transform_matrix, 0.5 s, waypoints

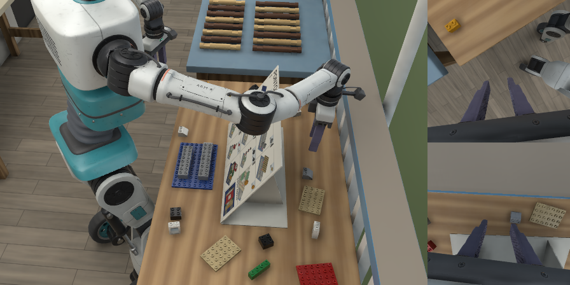R 540 -408 107, -5 5 -100, -68 -73 0, 50. L 309 190 84, 0 0 -100, -87 -50 0, 39. Base. Camera -216 -1065 1067, 36 60 -71, 85 -53 -1
right matrix: 0.729 -0.683 -0.051 0.540 -0.681 -0.731 0.050 -0.408 -0.072 -0.002 -0.997 0.107; gripper: 0.050
left matrix: 0.498 -0.867 0.001 0.309 -0.867 -0.498 -0.001 0.190 0.002 -0.001 -1.000 0.084; gripper: 0.039
base: 0.000 0.000 0.000

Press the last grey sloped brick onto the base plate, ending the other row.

right matrix: 0.729 -0.683 -0.051 0.507 -0.681 -0.731 0.050 -0.445 -0.072 -0.002 -0.997 0.050
left matrix: 0.498 -0.867 0.001 0.309 -0.867 -0.498 -0.001 0.190 0.001 -0.001 -1.000 0.084
